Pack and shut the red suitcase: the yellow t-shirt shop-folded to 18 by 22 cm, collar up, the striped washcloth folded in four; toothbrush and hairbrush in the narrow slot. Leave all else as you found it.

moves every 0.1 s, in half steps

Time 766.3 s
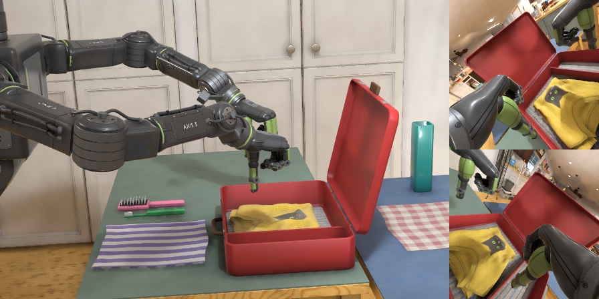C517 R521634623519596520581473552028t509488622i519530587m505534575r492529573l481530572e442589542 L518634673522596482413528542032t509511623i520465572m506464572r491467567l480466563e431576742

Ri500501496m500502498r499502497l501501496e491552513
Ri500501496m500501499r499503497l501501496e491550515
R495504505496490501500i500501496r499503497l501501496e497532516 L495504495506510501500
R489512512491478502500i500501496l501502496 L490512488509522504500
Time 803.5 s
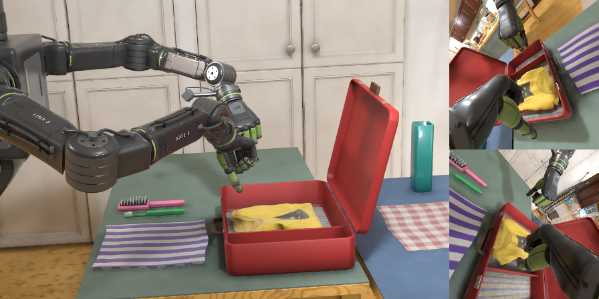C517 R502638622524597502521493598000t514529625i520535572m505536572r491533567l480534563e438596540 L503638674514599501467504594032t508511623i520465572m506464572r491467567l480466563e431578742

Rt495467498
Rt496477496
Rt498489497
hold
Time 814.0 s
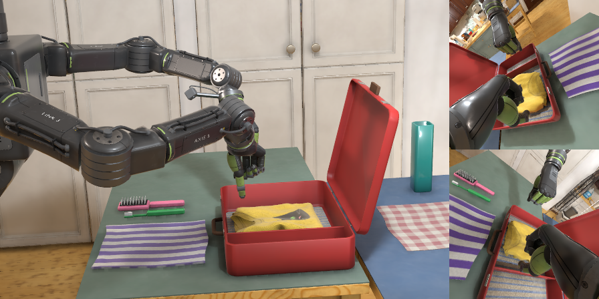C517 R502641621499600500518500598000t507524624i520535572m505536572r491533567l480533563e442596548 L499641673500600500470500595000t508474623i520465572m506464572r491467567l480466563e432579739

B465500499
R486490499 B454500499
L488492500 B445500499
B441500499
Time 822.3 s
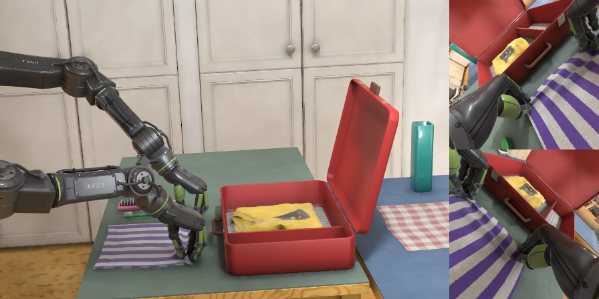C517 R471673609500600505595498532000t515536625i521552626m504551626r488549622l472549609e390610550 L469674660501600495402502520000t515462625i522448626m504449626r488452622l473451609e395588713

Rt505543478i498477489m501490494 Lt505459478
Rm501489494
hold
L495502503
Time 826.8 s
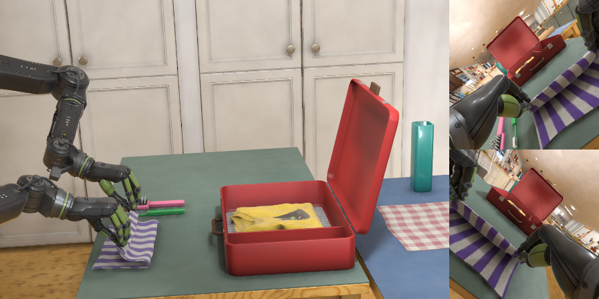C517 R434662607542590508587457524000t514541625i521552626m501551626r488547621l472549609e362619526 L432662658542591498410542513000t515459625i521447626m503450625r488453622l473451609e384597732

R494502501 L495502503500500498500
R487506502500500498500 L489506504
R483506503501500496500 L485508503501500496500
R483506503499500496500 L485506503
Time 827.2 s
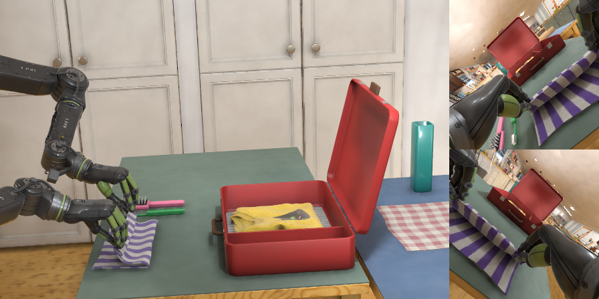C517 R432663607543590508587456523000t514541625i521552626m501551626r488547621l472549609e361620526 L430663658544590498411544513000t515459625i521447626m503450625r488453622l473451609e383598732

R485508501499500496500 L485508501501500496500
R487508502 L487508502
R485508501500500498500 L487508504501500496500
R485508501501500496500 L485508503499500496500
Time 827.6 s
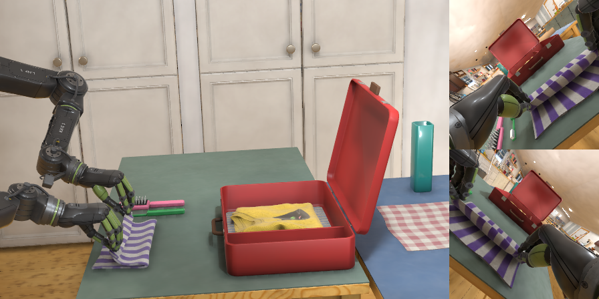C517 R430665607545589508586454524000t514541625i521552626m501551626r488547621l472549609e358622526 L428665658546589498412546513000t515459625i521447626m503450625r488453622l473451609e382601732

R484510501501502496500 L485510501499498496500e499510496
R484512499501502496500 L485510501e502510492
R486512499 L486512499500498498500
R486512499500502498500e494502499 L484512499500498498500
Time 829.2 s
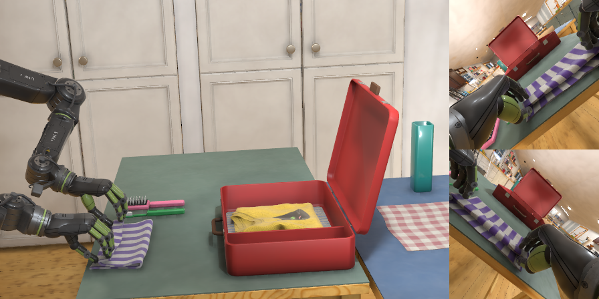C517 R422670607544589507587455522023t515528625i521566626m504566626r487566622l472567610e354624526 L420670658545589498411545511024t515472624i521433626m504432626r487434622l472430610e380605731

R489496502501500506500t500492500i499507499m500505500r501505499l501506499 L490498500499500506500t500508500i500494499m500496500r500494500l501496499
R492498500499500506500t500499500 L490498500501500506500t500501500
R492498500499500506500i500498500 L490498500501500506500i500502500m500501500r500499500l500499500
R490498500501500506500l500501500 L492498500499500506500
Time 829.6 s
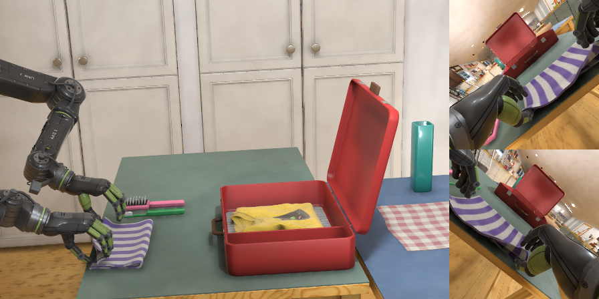C517 R420670607541591507588459522031t515524624i521570625m504570626r488569622l473572609e355623525 L418670658541591498409541511031t515476624i521430625m504430626r487430622l473428609e380605732

R489498502501500506500 L492498498499500506500i500501500
R492498500499500506500 L492498498
R494498501 L494498499500502502500
L496498501
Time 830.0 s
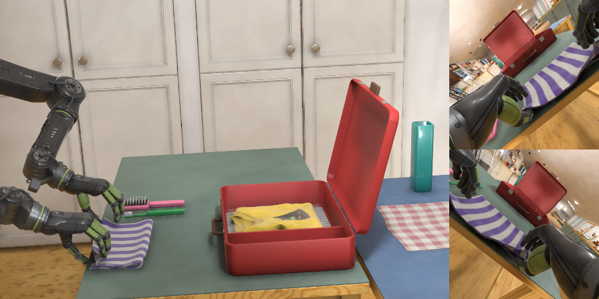C517 R419670607537593507590462522030t515524624i521570625m504569626r488570622l472572609e355622525 L417671658538592497408538511030t515476624i521431625m504430625r488430622l472428609e380604732

hold
hold
R494498499500500502500 L494498499500500502500e505496497
R490500498499498504500 L488498500e505496497
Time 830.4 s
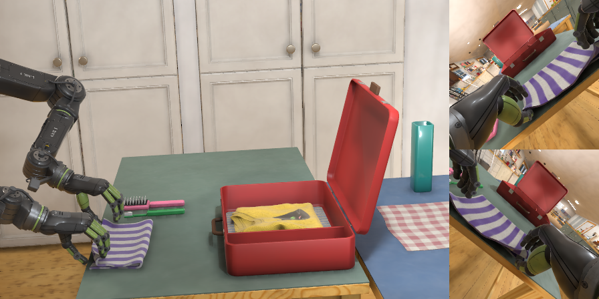C517 R418671606536593507590463522030t515524624i521570625m504569626r488570622l472572609e355622525 L416670658537593497408537511030t515476624i521431625m504430625r488430622l472428609e380604732

R488500498499498504500 L486498499500500502500
R488500498501500504500 L486500499
R488500500501500504500 L488500500500500502500
R488500500499500504500 L485500501
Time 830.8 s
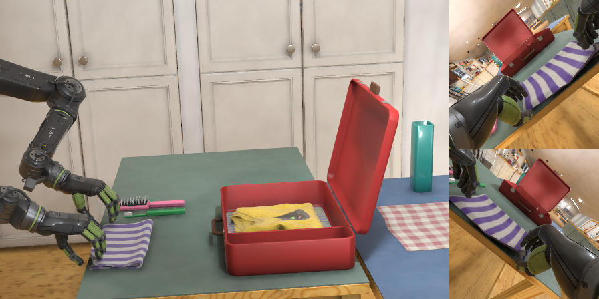C517 R416671606533594507591466522030t515524624i521570625m504569626r488570622l472572609e354622524 L414671657536593497407536511030t515476624i521431625m504430625r488430622l472428609e380604732

R488500498499500504500 L485498501500500502500
R488500498499500504500 L488498500499500504500
R488500500499500504500 L488498500
R486500499 L488498500502500502500
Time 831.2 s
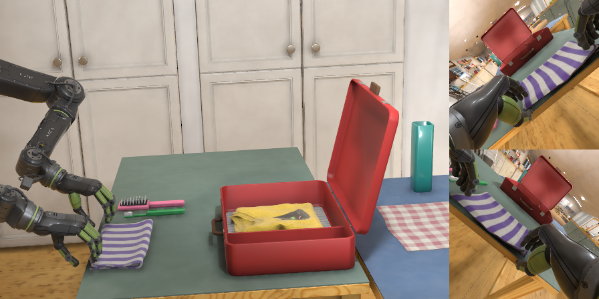C517 R413671606530595507592469523030t515524624i521570625m504569626r488570622l472572609e354621523 L411671657534594497407534511030t515476624i521431625m504430625r488430622l472428609e380605733

R484498497500500502500 L487498502
R484498497500500502500 L488496500500500502500
R486498499500500502500 L487496502
R486498499500500502500 L487496502500500502500
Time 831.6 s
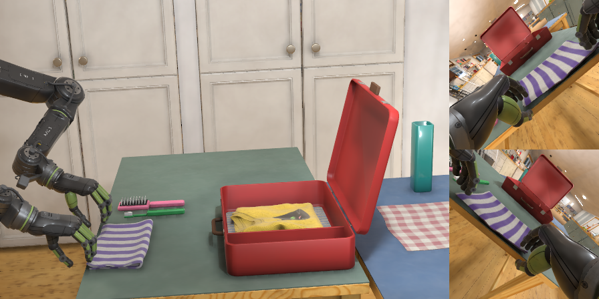C517 R410671605529595507593470523030t515524624i521570625m504569626r488570622l472572609e353621523 L409670657533594497406533511030t515476624i521431625m504430625r488430622l472428609e379605733

R486500499500500502500 L487496502500500502500
R486500499500500502500 L487496502500500502500
R490498500500500502500
hold
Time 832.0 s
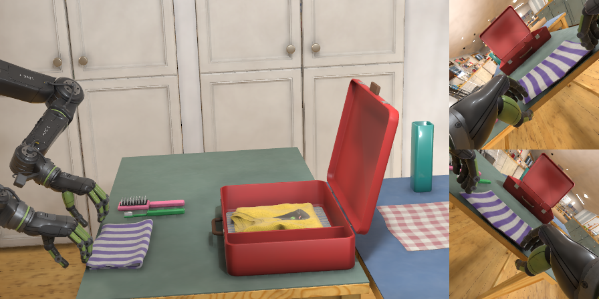C517 R408672605527596507593472523030t515524624i521570625m504569626r488570622l472572609e352621522 L407670658531595497406532511030t515476624i521431625m504430625r488430622l472428609e379605734

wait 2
L498498500
R500496500t500497500i500502500m500503499r500503500l500503500 L498496502
R500482502500496500500 L497482506500502502500e505482507
R502466502498492502500 L498466512501504504500e503468517
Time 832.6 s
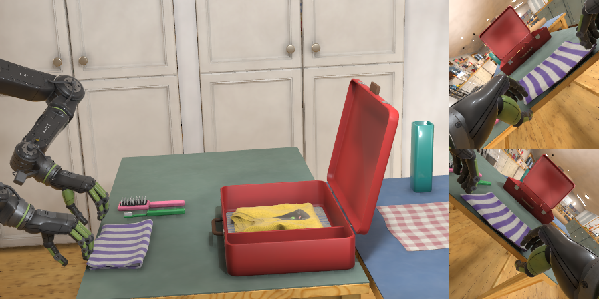C517 R408669605527596507593472525035t515522624i521571625m504572625r488572622l472574609e352620522 L407668658530595496406531512030t515476624i521431625m504430625r488430622l472428609e379604734

R504460503498490502500i500501500m500501500 L497458514501504504500e500464522
R503462507498490502500 L499460516501504504500e497464526
R509470518495482503500 L503466527503508505500e489456537
R517476530491474504500 L507470538505512505500
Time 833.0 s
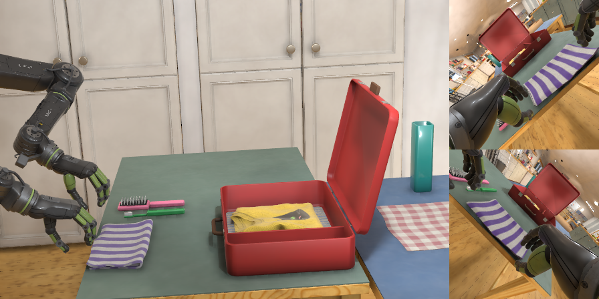C517 R410662607524597507590475536036t515521624i521572625m504572625r488573622l472575609e356616520 L407660663527596497405527517030t515476624i521431625m504430625r488430622l472428609e378595740

R519480536489470504500 L510472545505514505500
R517480538491470504500 L509474547505514505500
R517478538491470504500e550478516 L508472544505514505500
R518480536491470504500 L508472542507514505500
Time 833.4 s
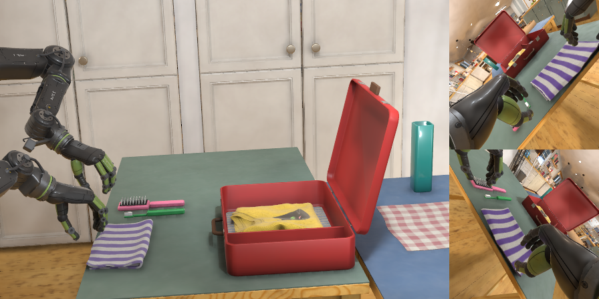C517 R414658616520598504580482557036t515521624i521572625m504572625r488573622l472575609e366613524 L409654673523597499407522528030t515476624i521431625m504430625r488430622l472428609e370585751

R518480536491470504500 L510472545507514505500
R518480536493470507500 L510472545505514507500
R518480536493470507500 L508472542505514507500
R517482538491470504500 L508474542505514505500
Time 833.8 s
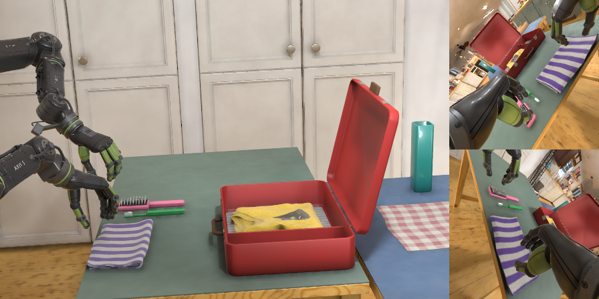C517 R419655623515599501565489575036t515521624i521572625m504572625r488573622l472575609e377608529 L412649683518598501409516539030t515476624i521431625m504430625r488430622l472428609e361575759

R516490542493468505500 L511480539503512505500
R516498546495468505500 L516486536501512504500e464482518
R513504547497470506500 L516488532501512504500e469490514
R513504547497470507500 L516488532501510504500e471496513
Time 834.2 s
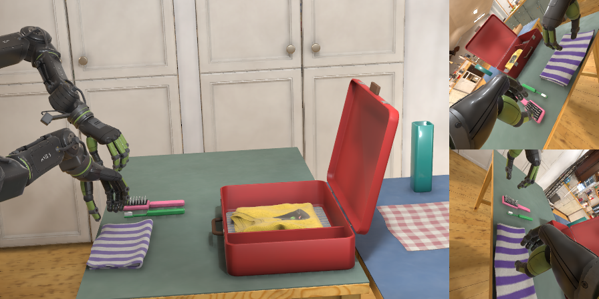C517 R422655634510600500546496589036t515521624i521572625m504572625r488573622l472575609e386604537 L415646691515599500413513548030t515476624i521431625m504430625r488430622l472428609e352571763

R513504547497470507500 L514488531503510505500e476500510
R513504547497470506500 L514488531503510505500e478494510
R511506547497470506500 L514488531501510504500e480494508
R513504547497468506500 L514488531501512504500e482496507
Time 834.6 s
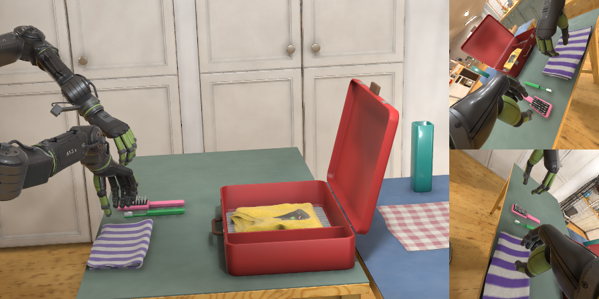C517 R425657645505600498524500597036t515521624i521572625m504572625r488573622l472575609e394601548 L418644698511599500417509554030t515476624i521431625m504430625r488430622l472428609e347570765

R513504547495468505500 L516488532501512504500
R512506545495470505500 L517488530501510504500
R507516540497476506500 L512490523502508502500e496500501
R504530533497480504500 L510492514502506502500
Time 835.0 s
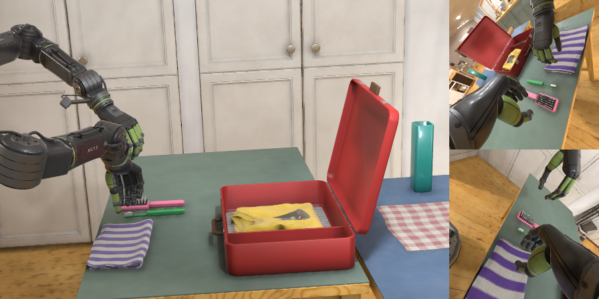C517 R427660654501600495504505600036t515521624i521572625m504572625r488573622l472575609e399601562 L422643704508600500420507560030t515476624i521431625m504430625r488430622l472428609e345569765

R501538529496482501500e506512552 L508492510502504502500
R499534524496482501500 L509490508500504502500
R499520514 L503494505
hold
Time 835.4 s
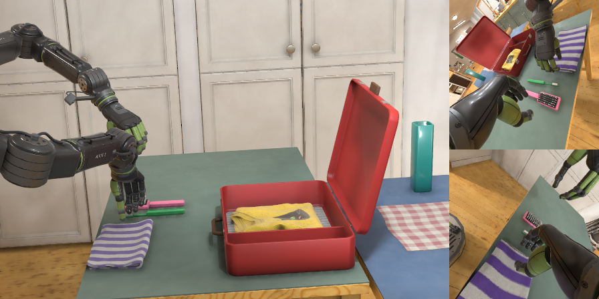C517 R428666659500600493494507600036t515521624i521572625m504572625r488573622l472575609e400604571 L424642706507600500422506562030t515476624i521431625m504430625r488430622l472428609e346568765

hold
hold
hold
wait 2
R500500498 L499498496
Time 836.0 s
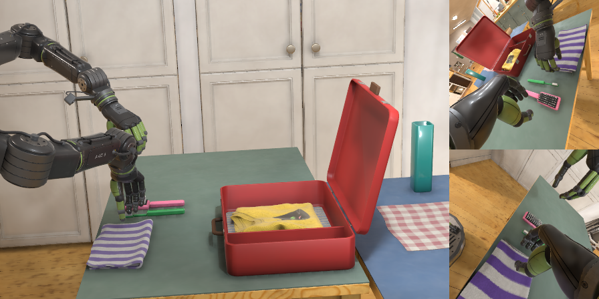C517 R428666659501600493494507600036t515521624i521572625m504572625r488573622l472575609e400604571 L423642706507600500422506562030t515476624i521431625m504430625r488430622l472428609e346568765

hold
R498498498
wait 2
R498506498
R499514496
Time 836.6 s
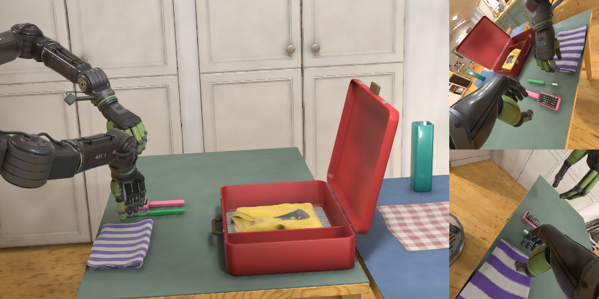C517 R428667658501600493494507600036t515521624i521572625m504572625r488573622l472575609e400604571 L424642706507600500422506562030t515476624i521431625m504430625r488430622l472428609e346568765

R499518496
R498514498
R498508498
R498502498
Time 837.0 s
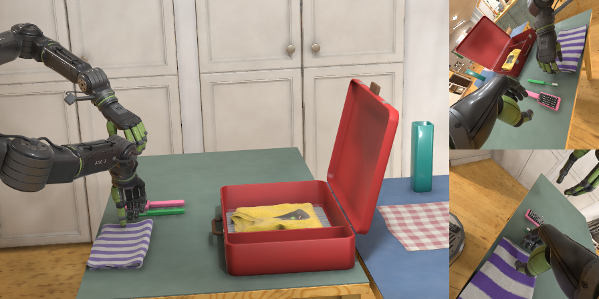C517 R428671658501600493494507600036t515521624i521572625m504572625r488573622l472575609e399606571 L424642705507600500422506562030t515476624i521431625m504430625r488430622l472428609e346568765

hold
hold
R498504498
R498510498
R498512500
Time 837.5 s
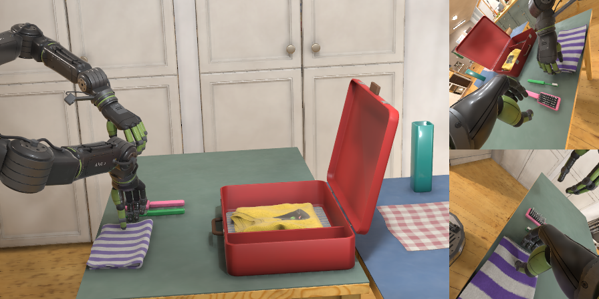C517 R428672658500600493494507600036t515521624i521572625m504572625r488573622l472575609e399607572 L424642706507600500422506562030t515476624i521431625m504430625r488430622l472428609e346568765

R498510500
R498506498
hold
hold
R499502496t500505500i500496500m500496500r500495500l500494500
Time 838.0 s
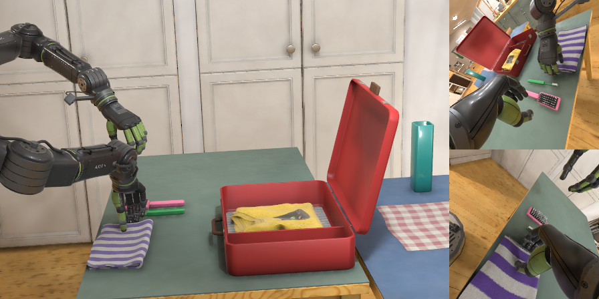C517 R428674658501600493494507600036t515521624i521572625m504572625r488573622l472575609e398607572 L423642706507600500422506562030t515476624i521431625m504430625r488430622l472428609e346568765

R499500494
R497500493502500500500t500505500i500496500m500496500r500495500
R497502493t500505500i500496500m500496500r500495500l500495500
R497502493t500505500i500496500m500496500r500495500l500495500
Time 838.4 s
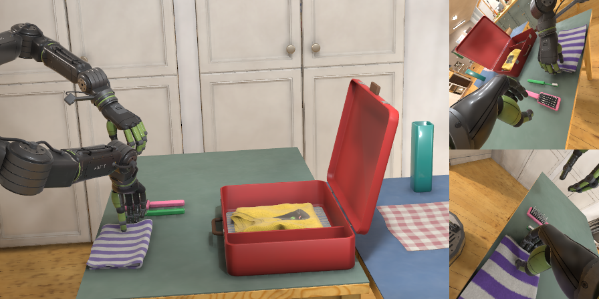C517 R428673657501600493494507600028t515524625i521568625m504568625r488567622l472568609e398607571 L424642705507600500422506562030t515476624i521431625m504430625r488430622l472428609e346568765

R499502494502500500500t500505500i500496500m500496500r500495500l500495500
R499502494t500506499i500495500m500496500r500495500l500495500
R498502491502500500500t500506499i500495500m500496500r500495500l500495500
R498502491t499506499i500495500m500496500r500495500l500495500
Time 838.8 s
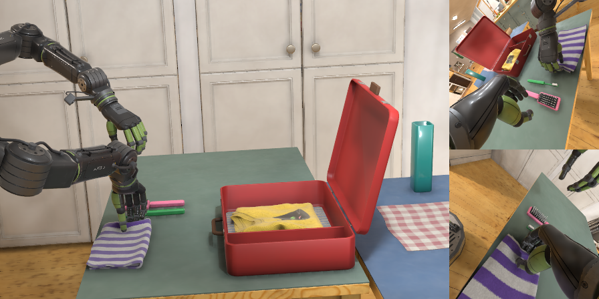C517 R428673656501600494494506600019t516528624i521562625m504563625r488560622l472562609e398608570 L423642705507600500422506562030t515476624i521431625m504430625r488430622l472428609e346568765

R497502493t499505500i500495500m500495500r500495500l501495500
R497502495502500500500i500495500m500495500r500495500l501495500
R497502493t500504500i500495500m500495500r500495500l500495500
R498502491502500500500t500506500i500494500m500495500r500495500l500495500
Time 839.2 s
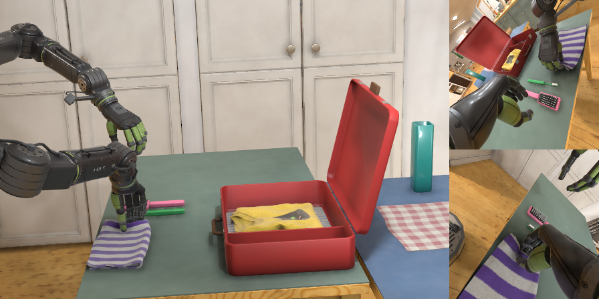C517 R428673656500600495494505600011t515532625i521557626m504557625r488554622l473556609e398608569 L423642705507600500422506562030t515476624i521431625m504430625r488430622l472428609e346568765

Rt500506500i500493500m500495500r500494500l500495500
R500504492502500500500t500507500i500492499m500495500r500494500l500495500 L498498498
R498504491t500503499i500490497m500494499
R498504491502500500500i500494498m501493499
